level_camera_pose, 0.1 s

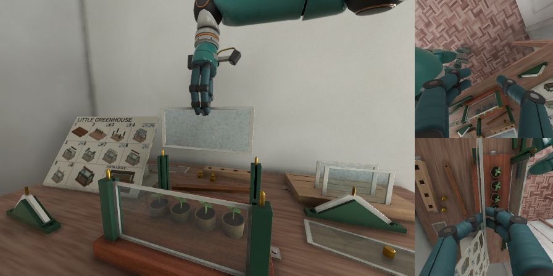R -10 -24 350, -5 99 -10, -29 -11 -95, 0, tips 0 -7 144, 12 7 146, -12 7 146. L -314 -65 4, 0 100 0, -60 0 80, 45, tips 0 32 146, 12 -31 147, -12 -31 147. Base. Head -22 8. Camera 248, 0 14 99, 100 0 0
R498494338495599490471489405000t500500500i500500500m500500500 L422484251500600500440500580045t500500500i500500500m500500500 B500500500 E500500

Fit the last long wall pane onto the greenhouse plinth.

R498495338493599490471489405000t500527483i500477487m500476487 L422484251500600499440500580045i500499500
